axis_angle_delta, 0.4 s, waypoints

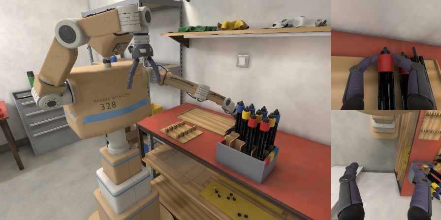R 283 33 1269, 0 0 -100, 0 100 0, 126, tips 0 -74 146, 0 74 147. L 366 833 836, 21 73 -65, 95 0 31, 27, tips 0 21 146, 0 -22 146. Base. Camera 885 -393 1447, -69 61 -39, 67 74 -4

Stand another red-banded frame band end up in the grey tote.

right position: 0.0 0.0 0.0; rotation: 0.69 -0.73 -0.07 0.1
left position: 0.0 0.0 2.0; rotation: -0.04 1.00 -0.01 9.4; gripper: 1.2; thumb: 0.0 -1.8 -0.7; index: 0.0 2.6 -1.0
base: -0.1 0.0 0.0
